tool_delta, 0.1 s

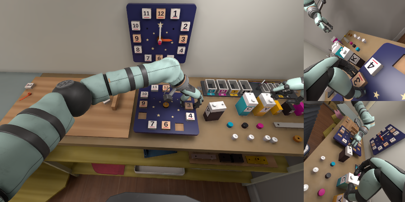R 430 387 295, 0 100 0, -89 0 45, 13, tips 14 22 91, 15 57 91, 5 37 62. L 149 479 344, 2 100 1, -100 2 6, 38, tips 13 -14 104, 18 -64 105, 3 -65 105. Base. Head 3 44. Camera 540, -1 79 61, 100 1 0

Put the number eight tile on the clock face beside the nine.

R500500500500500500501t500500500i500500500m500500500 L501502484500500502501t500500500i500500500m500500500 B500500500 E500500
